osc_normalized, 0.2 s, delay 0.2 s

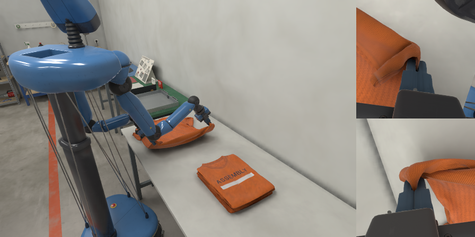R 588 -447 163, 47 -25 -85, -75 39 -53, 5. L 265 -225 109, 0 -71 -71, -97 17 -17, 3. Base. Camera -604 -1056 902, 72 52 -46, 57 -82 -5

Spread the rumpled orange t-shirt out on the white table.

[0.049, 0.094, -0.002, -0.001, -0.002, 0.037, 1.00, 0.022, 0.050, -0.001, -0.001, 0.001, 0.024, 1.00, 0.011, -0.011, -0.034]
